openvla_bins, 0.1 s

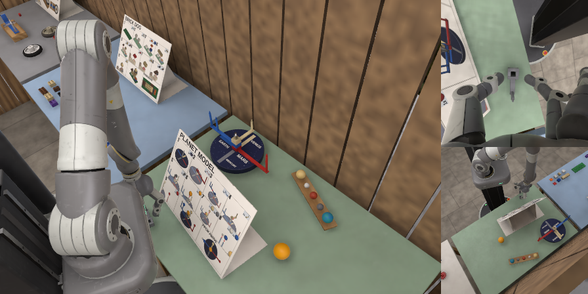R -264 239 1243, 12 82 56, -94 28 -20, 42, tips 0 -34 175, 30 125 157, 0 31 178, -30 124 157. Base. Camera 1881, -9 -66 -75

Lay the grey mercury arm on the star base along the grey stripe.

129 133 134 128 128 128 70 128 128 128 128 128 128 128 128 128 128 128 128 128 128 128
